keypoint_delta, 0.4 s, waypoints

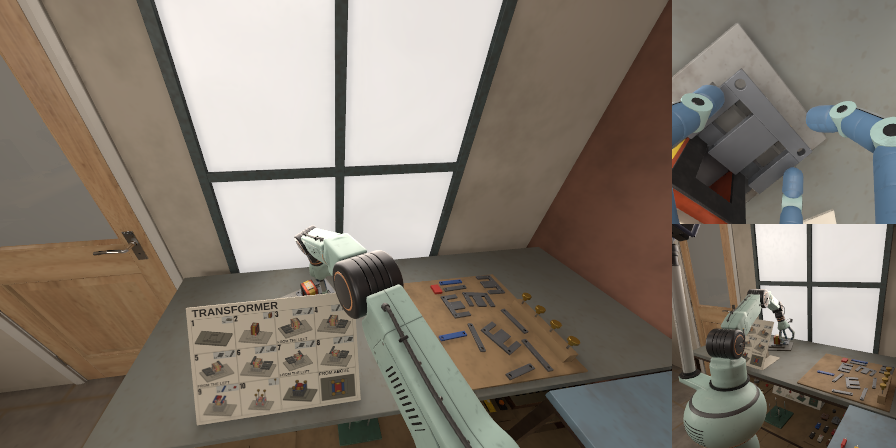R -27 671 618, 23 96 14, 80 -11 -59, 72, tips 0 -56 147, 23 14 143, -37 31 147. Base. Camera 734, 0 53 84, 100 0 0

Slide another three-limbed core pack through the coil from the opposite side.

R492499495511499491488502509t500514499i500500500m513483497 B500500500
